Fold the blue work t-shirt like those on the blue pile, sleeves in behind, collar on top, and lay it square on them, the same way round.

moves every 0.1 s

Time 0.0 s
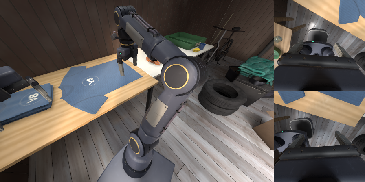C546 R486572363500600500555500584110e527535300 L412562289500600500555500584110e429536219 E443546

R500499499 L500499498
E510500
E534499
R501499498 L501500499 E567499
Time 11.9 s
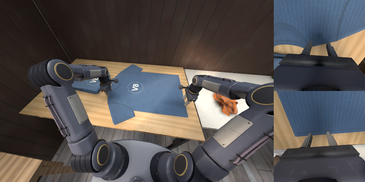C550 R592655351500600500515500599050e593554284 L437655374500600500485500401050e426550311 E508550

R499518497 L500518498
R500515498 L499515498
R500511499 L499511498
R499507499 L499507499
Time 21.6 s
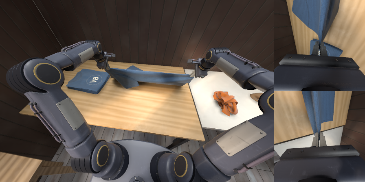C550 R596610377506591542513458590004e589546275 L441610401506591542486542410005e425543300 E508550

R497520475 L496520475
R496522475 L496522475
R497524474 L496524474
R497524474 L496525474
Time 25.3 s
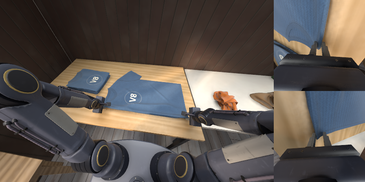C550 R588659322506591542513458590025e583538259 L432660346506591542487542410023e422537285 E508550

L499499499
hold
hold
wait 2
R499498496499500500500 L500498496499500500500
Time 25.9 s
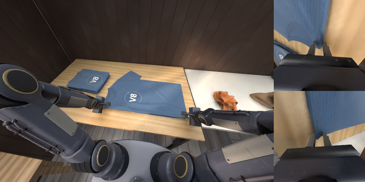C550 R588659322506591542513458590025e583538259 L432659346506591542487542410024e422537284 E508550

R499497493498500500500 L499497493498500500500
R499494490496500501500 L498494490497500501500
R499491489495500501500 L498491489495500501500
R499487490495500501500 L499487490494500501500
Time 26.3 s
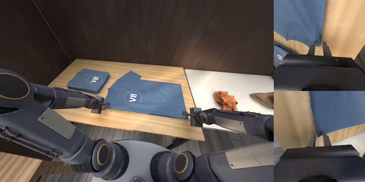C550 R588657319506593537514463592025e584538253 L432657342505593537487537408024e420537279 E508550

R498484492494500501500 L499484492494500501500
R499480497493500501500 L500479497493500501500
R500477502493500501500 L500476502493500500500
R500475508494500501500 L502475508494501500500
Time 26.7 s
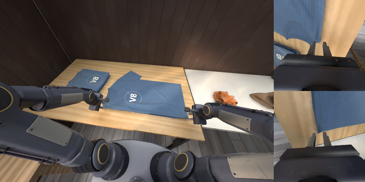C550 R588648318504596527514472595025e581536247 L431648341504596527486528405024e420535272 E508550

R501475512495500501500 L502476512495500501500
R502479513496500501500 L502479513496500501500
R502484511497500501500 L502483512497500500500
R501490507 L501490507
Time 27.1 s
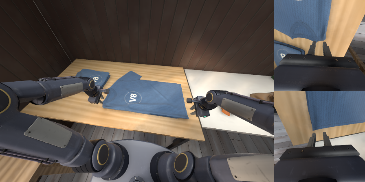C550 R588639323503598521515479597025e581536247 L432639346503598521486521403024e420535272 E508550

hold
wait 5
R500500499 L500499499
hold
hold
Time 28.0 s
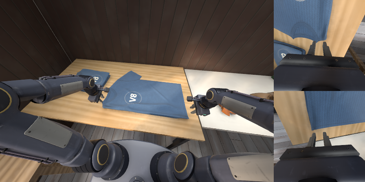C550 R588638324503598521515479597025e581536248 L432638347503598521486521403024e420535272 E508550

hold
R501498508499500500525 L502498509499500500526
R502496519 L504497520
R504496529498500500500 L505496529498500501500
